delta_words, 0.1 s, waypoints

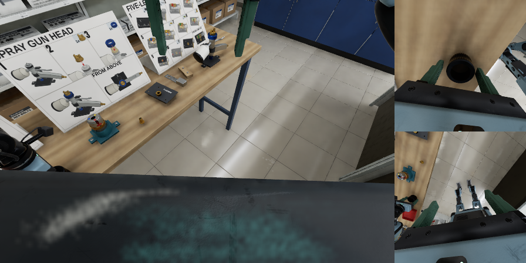R 5 136 253, 0 100 0, 100 0 -4, 110. L -444 500 169, -1 100 -1, 85 0 -53, 76. Base. Camera 529, 0 83 56, 100 0 0

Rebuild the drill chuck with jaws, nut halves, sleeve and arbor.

R down 1 near 1 L down 3 tipright 1 B500500500
